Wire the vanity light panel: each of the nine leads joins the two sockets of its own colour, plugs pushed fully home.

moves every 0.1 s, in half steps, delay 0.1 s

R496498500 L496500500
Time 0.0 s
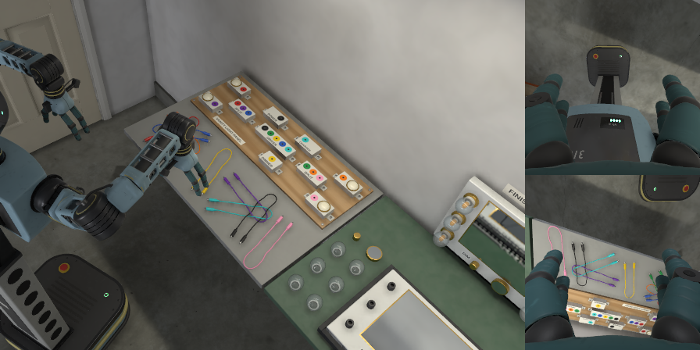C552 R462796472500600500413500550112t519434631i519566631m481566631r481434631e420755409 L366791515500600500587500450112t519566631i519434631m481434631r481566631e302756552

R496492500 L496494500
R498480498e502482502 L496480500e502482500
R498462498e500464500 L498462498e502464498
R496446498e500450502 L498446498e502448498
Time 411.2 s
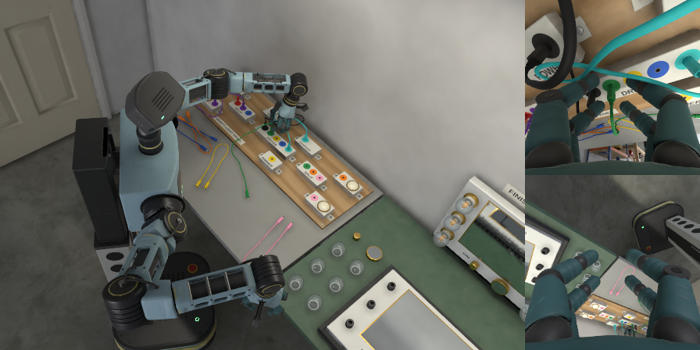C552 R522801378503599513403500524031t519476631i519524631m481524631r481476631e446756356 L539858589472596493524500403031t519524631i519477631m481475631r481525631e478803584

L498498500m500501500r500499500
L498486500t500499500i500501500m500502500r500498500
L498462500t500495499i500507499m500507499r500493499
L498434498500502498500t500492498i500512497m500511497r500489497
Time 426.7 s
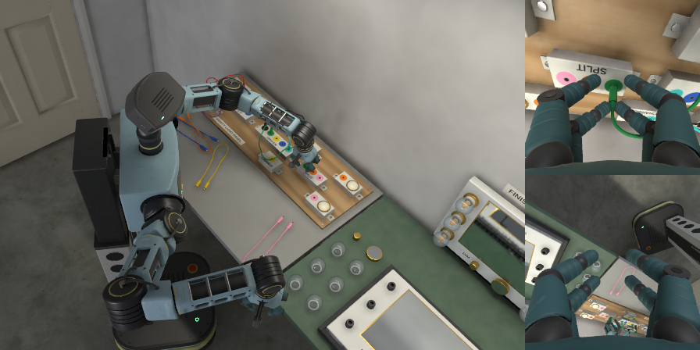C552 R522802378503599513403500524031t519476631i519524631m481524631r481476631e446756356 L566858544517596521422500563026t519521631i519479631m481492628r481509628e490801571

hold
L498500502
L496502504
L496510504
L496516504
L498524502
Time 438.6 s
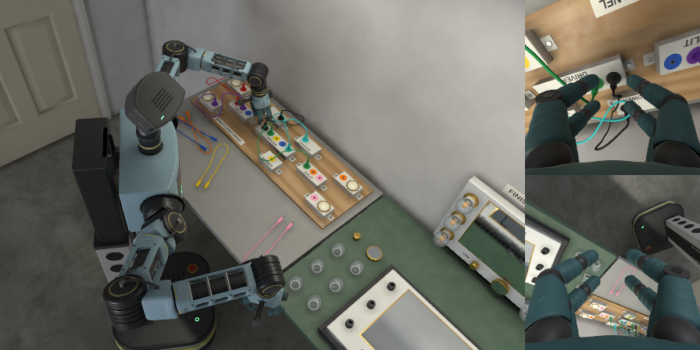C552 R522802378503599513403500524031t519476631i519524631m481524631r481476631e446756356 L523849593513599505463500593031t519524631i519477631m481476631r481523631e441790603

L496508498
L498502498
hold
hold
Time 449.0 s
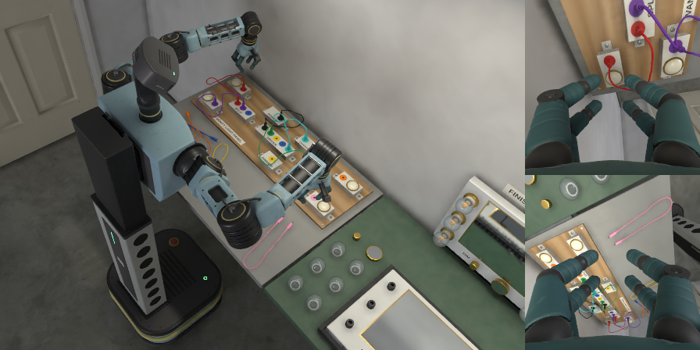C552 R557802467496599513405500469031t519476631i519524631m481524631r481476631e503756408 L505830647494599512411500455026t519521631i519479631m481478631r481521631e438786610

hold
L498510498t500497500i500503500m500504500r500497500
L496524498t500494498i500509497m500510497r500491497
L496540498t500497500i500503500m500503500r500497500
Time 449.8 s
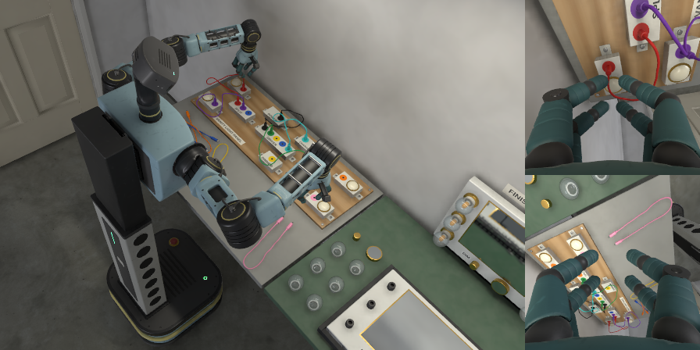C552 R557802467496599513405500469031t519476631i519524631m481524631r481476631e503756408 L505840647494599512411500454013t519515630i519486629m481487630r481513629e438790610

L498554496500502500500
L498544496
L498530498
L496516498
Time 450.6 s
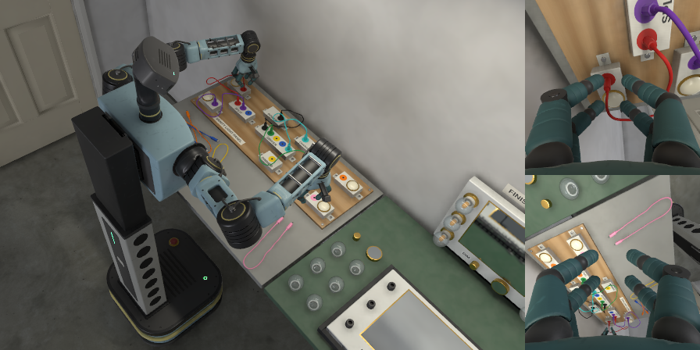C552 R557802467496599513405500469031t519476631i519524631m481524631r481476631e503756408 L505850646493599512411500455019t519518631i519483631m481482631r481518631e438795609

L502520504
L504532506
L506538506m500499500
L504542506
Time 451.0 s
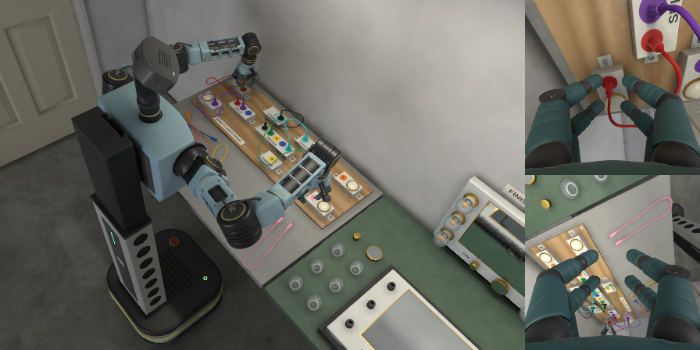C552 R557802467496599513405500469031t519476631i519524631m481524631r481476631e503756408 L506854647493599512411500455022t519519631i519481631m481481631r481519631e440796608

L502542504
L498532502
L498522500
hold
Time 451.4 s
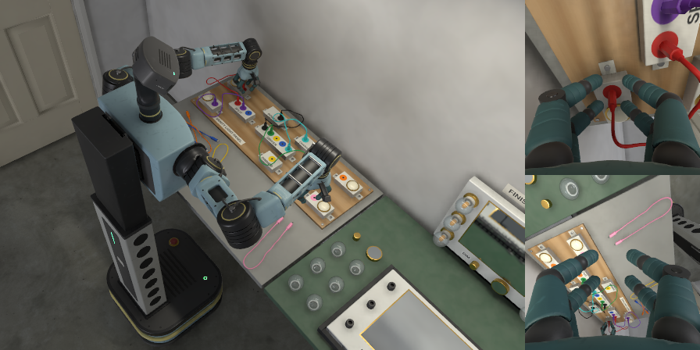C552 R557802467496599513405500469031t519476631i519524631m481524631r481476631e503756408 L507861648493599512411499455022t519519631i519481631m481481631r481519631e443798604

hold
hold
L496500498
hold
L496500500
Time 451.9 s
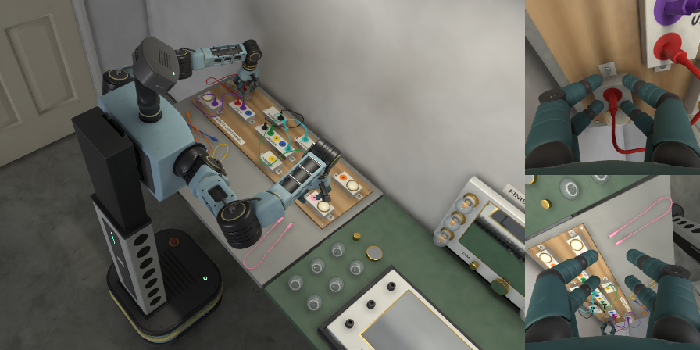C552 R557802467496599513405500469031t519476631i519524631m481524631r481476631e503756408 L507862647493599512411500455022t519519631i519481631m481481631r481519631e443799604

hold
hold
hold
Lm500508500r500492500
Lm500518494r500483494
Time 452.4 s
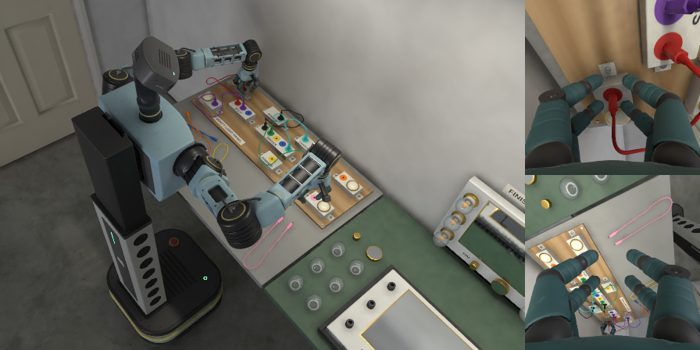C552 R557802467496599513405500469031t519476631i519524631m481524631r481476631e503756408 L507862648493599512411500455022t519519631i519481631m481481631r481519631e444798604

Lm500518493r500483493
Lm500517492r500483492
Lm500517492r500483492
Lm500517492r500483492
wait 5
L496496498
hold
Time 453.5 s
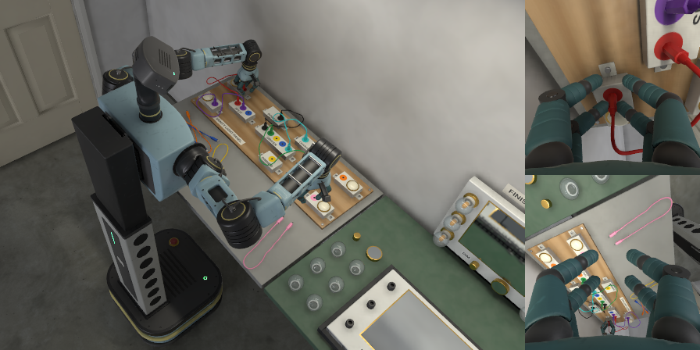C552 R557802467496599513405500469031t519476631i519524631m481524631r481476631e503756408 L507862648494599512411500455022t519519631i519481631m481489630r481512630e444799604

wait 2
L496494498
L496492498
L496490498
hold
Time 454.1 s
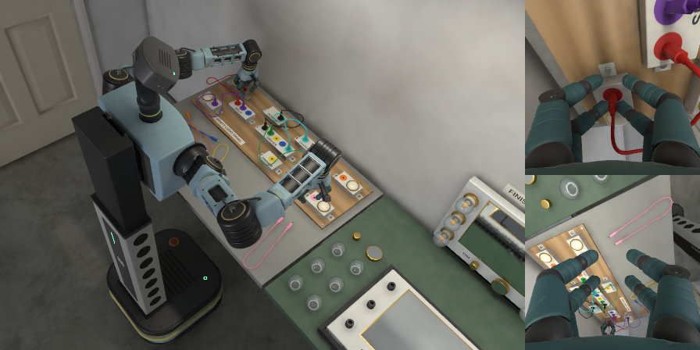C552 R557802467496599513405500469031t519476631i519524631m481524631r481476631e503756408 L507862648494599512411500455022t519519631i519481631m481489630r481512630e443799604

L496490498
hold
hold
L496494498m500509496r500491496
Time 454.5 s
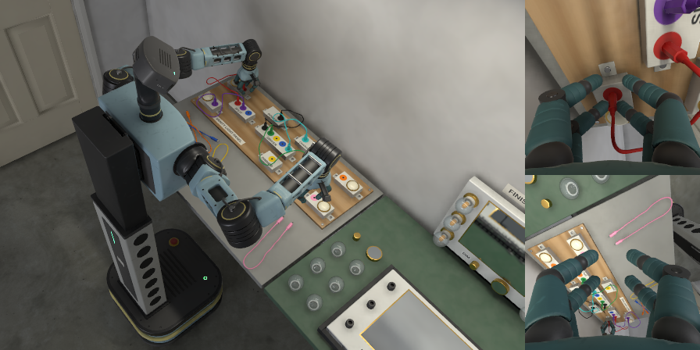C552 R557802468496599513405500469031t519476631i519524631m481524631r481476631e503756408 L507862648494599512411500455022t519519631i519481631m481489630r481512630e443799604

L496496498m500500499r500500499
Lt500502500i500498500m500498500r500502500
L496496498500500500500t500503500i500497500m500497500r500503500
L496488498i500499500
L498474498500498500500
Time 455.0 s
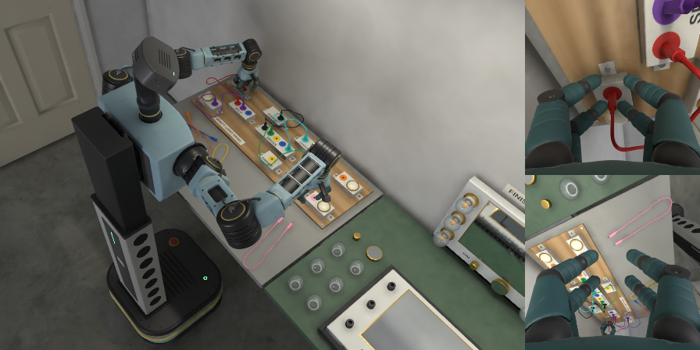C552 R557802467496599513405500469031t519476631i519524631m481524631r481476631e503756408 L507861648494599512411500455026t519521631i519479631m481486630r481514630e443798604

L498446498500496500500m500495500r500504500
L498422494500492500500m500495501r500505501
L498402484500484500500m500495501
L502398468500474500500r500503501e496458510
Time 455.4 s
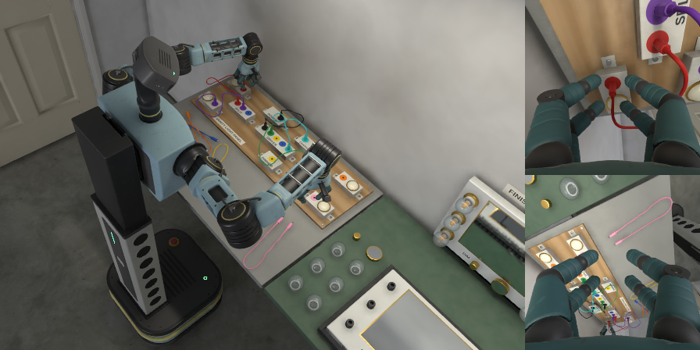C552 R557802467496599513405500469031t519476631i519524631m481524631r481476631e503756408 L507852647493599512412500453026t519522631i519479631m481482631r481518630e442796606

L503412452500464500500i500499500m500498500
L505434440500458500500r500502500
L505462434500454500500m500499500
L505480432500454500500r500501500
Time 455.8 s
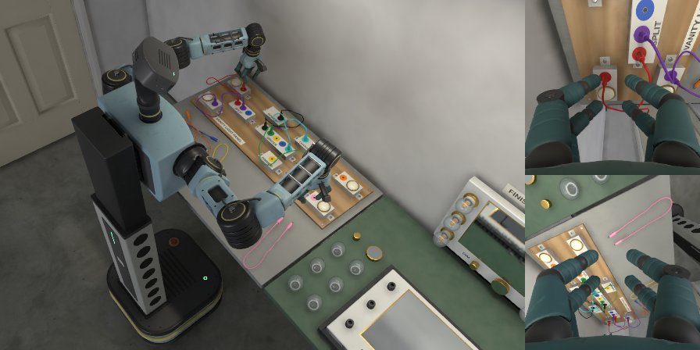C552 R557802467496599513405500469031t519476631i519524631m481524631r481476631e503756408 L508837639491599511424501435027t519522631i519479631m481480631r481521631e441790608

L503498432498454500500
L503510432498456500500
L503528438498458500500
L503546446500460500500
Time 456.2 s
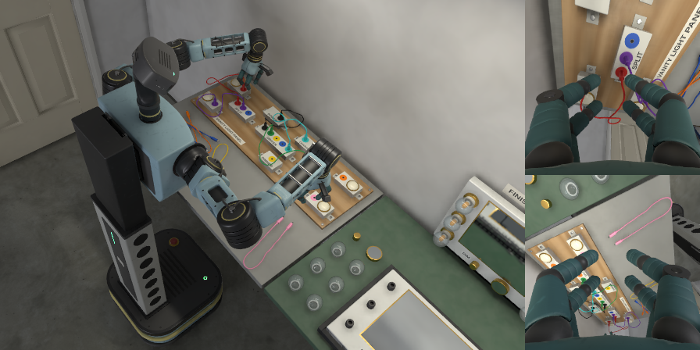C552 R557802467496599513405500469031t519476631i519524631m481524631r481476631e504756408 L509837627489599508444500417027t519522631i519478631m481479631r481521631e441792607

L502556464500470500500
L500560482500480500500
L498548494498490500500
L498534498498494500500
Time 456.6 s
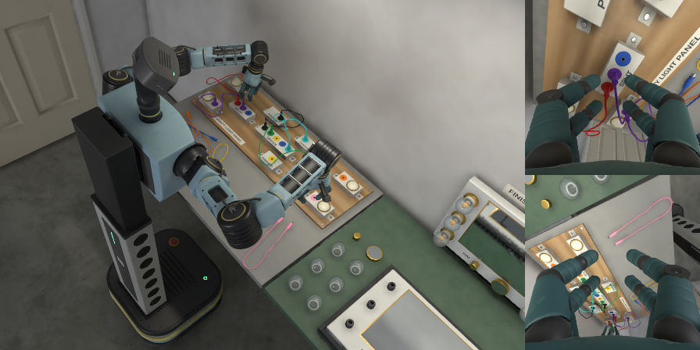C552 R557802467496599513405500469031t519476631i519524631m481524631r481476631e504756408 L510847621487599506459500409027t519522631i519478631m481479631r481521631e442798605

hold
hold
L496500500
hold
hold
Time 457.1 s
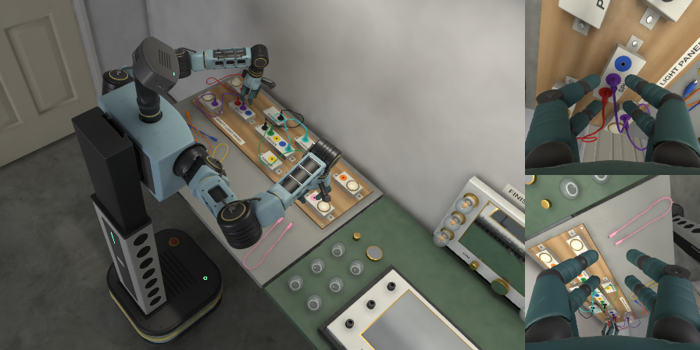C552 R557802467496599513405500469031t519476631i519524631m481524631r481476631e503756408 L510850621487599505461500408027t519522631i519478631m481479631r481521631e442799605

hold
hold
L498500500
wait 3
L496510500t500499500
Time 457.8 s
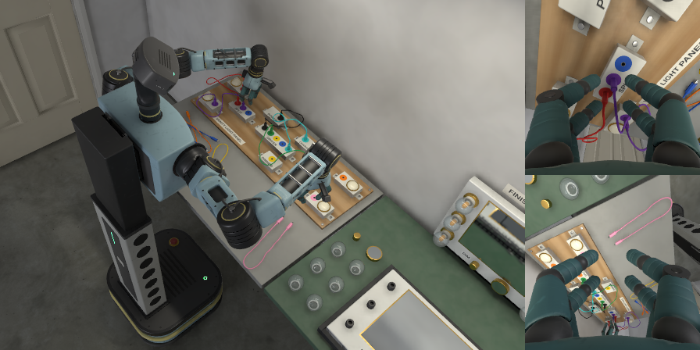C552 R557802467496599513405500469031t519476631i519524631m481524631r481476631e503756408 L510850621487599505461500408027t519522631i519478631m481479631r481521631e442799605

L494520500t500495498i500507498m500507498r500493498
L492532498t500497500i500503500m500502500r500498500
L492540498t500494498i500509497m500509497r500491497e496514498
L494542498t500501501i500498501m500499501r500501501e498512496
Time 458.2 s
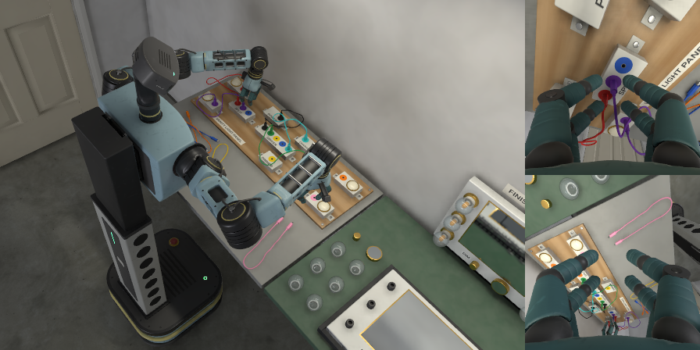C552 R557802467496599513405500469031t519476631i519524631m481524631r481476631e503756408 L510853621487599505461500408020t519518630i519482630m481483630r481518630e441801605

L496540498i500498501m500498501e500512494
L496532498e500510496
L496524498
hold
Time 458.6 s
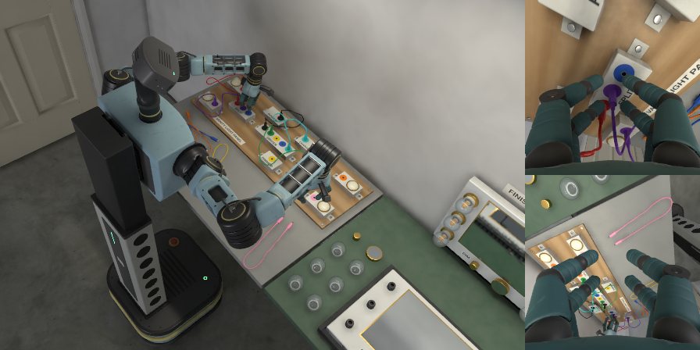C552 R557802467496599513405500469031t519476631i519524631m481524631r481476631e503756408 L510860621487599505461500408021t519519631i519481631m481482631r481518631e441803604

hold
hold
L498500500
hold
hold
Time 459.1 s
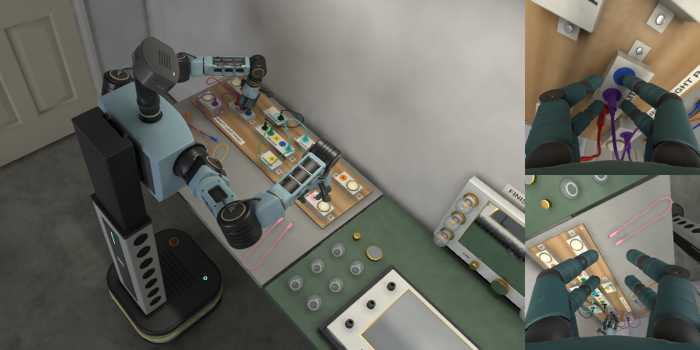C552 R557802467496599513405500469031t519476631i519524631m481524631r481476631e503756408 L510862621487599505461500408022t519519631i519481631m481481631r481519631e441803604

Lm500508500r500492500
L496498500m500518493r500482493
Lm500518493r500482493
Lm500517492r500483492
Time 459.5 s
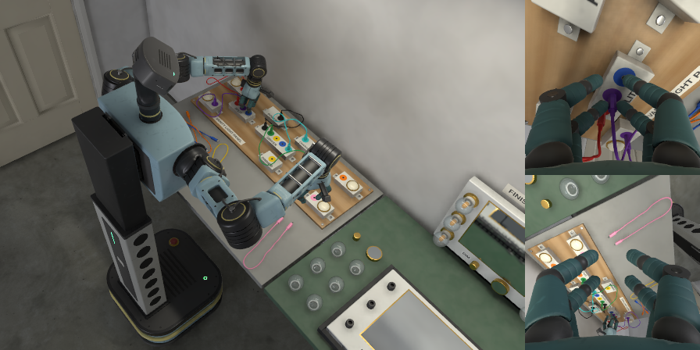C552 R557802467496599513405500469031t519476631i519524631m481524631r481476631e504756408 L510862621487599505461500408022t519519631i519481631m481488630r481512630e441803604

Lm500517492r500483492
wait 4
L496496500
L496494500
L496492500
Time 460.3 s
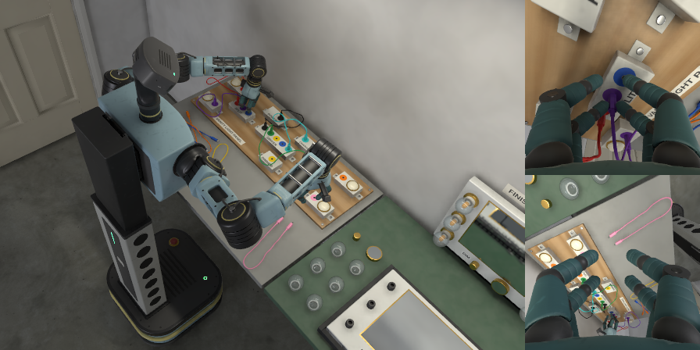C552 R557802467496599513405500469031t519476631i519524631m481524631r481476631e503756408 L509862621487599505461500408022t519519631i519481631m481489630r481512630e441803604

hold
L498492498
L498492498
hold
hold
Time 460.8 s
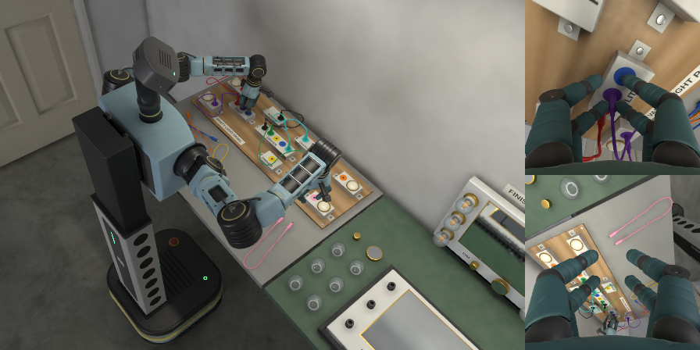C552 R557802467496599513405500469031t519476631i519524631m481524631r481476631e503756408 L509862621487599505461500408022t519519631i519481631m481489630r481512630e441803605

L496494500m500509496r500491496
L496498500m500500499r500500499
Lt500502500i500498500m500498500r500502500
L496496498t500503500i500497500m500497500r500503500
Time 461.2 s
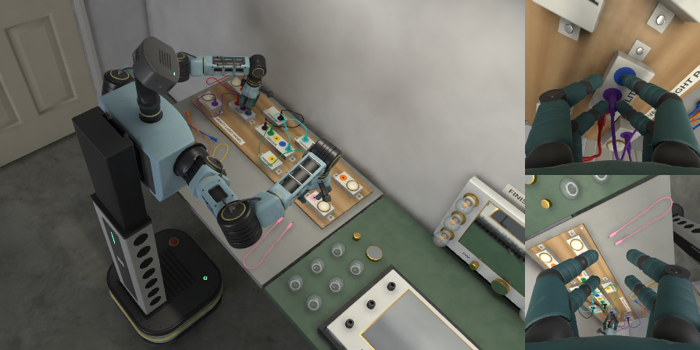C552 R557802467496599513405500469031t519476631i519524631m481524631r481476631e503756408 L510862621487599505461500408022t519519631i519481631m481488630r481513630e441803604

L496488500t500502500i500498500
L498474500
L498446500m500498500r500502500
L496420498498500496500m500495500r500505500
